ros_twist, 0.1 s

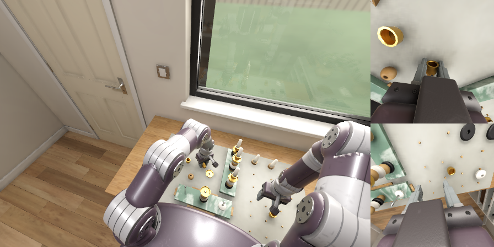R 337 -262 153, 0 0 -100, -8 -100 0, 54. L 488 64 23, -1 0 -100, 67 -74 -1, 29. Base. Camera 19 24 906, 64 22 -74, 32 -95 0

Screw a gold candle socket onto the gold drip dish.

right_twist: {linear: {x: 0.000, y: 0.000, z: 0.000}, angular: {x: 0.00, y: 0.00, z: 0.00}}
right_gripper: {position: 0.054}
left_twist: {linear: {x: 0.006, y: -0.003, z: 0.091}, angular: {x: 0.00, y: 0.00, z: 0.13}}
left_gripper: {position: 0.019}
cmd_vel: {linear: {x: 0.000, y: 0.000}, angular: {z: 0.00}}
